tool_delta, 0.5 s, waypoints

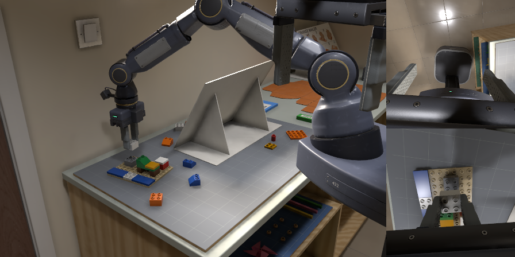R -206 481 1024, 0 100 0, 49 0 87, 30. L 144 123 404, 0 100 0, -56 0 83, 110. Base. Camera 577, -1 39 92, 100 3 0

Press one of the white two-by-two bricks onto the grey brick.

R509503531500500502470 L500500500 B500500500
